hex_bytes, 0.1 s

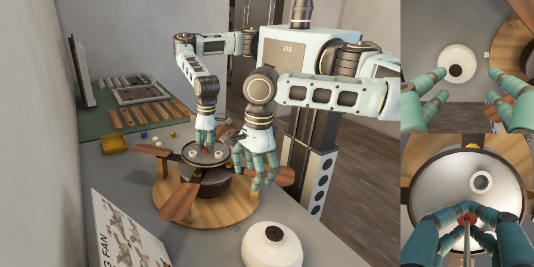R 16 457 787, 0 100 0, -25 0 -97, 0, tips 19 -1 129, 19 5 130, -19 5 130, -19 -6 130. L 123 371 507, 0 100 0, -42 0 91, 55, tips 19 36 131, 19 -35 131, -19 -35 131, -19 36 130. Base. Camera 631, 0 46 89, 100 1 0

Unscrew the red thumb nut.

8008008007ED7EC7D9FFF80080080080080080080080080080080080080080080080080080082F800800800800800800800800800800800800800800800
